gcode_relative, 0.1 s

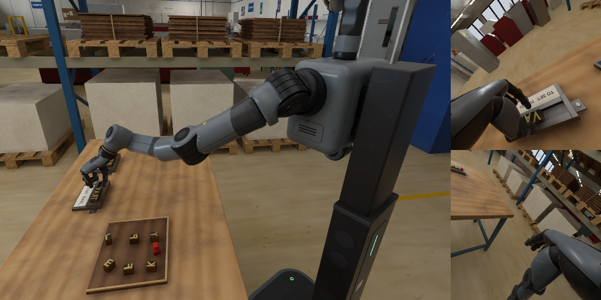R 433 -260 1063, 0 0 -100, 100 0 0, 96, tips 17 -13 122, 29 106 123, 6 107 125, -18 107 121. L 627 592 881, 0 0 -100, -31 -95 0, 16, tips 17 -24 123, 25 -67 125, 6 -45 64, -14 -43 56. Base. Camera -327 781 1445, 68 -60 -43, -65 -76 2

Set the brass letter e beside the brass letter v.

T2 G91 G1 X-22.1 Y7.5 Z6.4 A-0.2 B-0.1 C-7.0 S18.7
T2 M100 (middle) 0.0 -1.0 1.2
